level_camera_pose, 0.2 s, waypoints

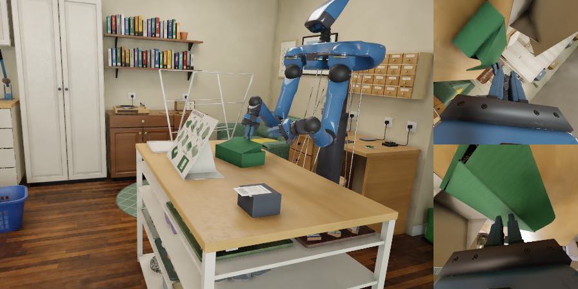R 186 349 1766, -20 81 -54, 96 28 7, 14. L 281 289 1590, -72 31 63, -53 -82 -21, 16. Base. Camera 1309, 1 22 98, 100 -5 0
R546587691480581446596528507014 L570572647428531563447418479016 B500500500

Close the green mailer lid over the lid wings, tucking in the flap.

R546590691480581446596528507014
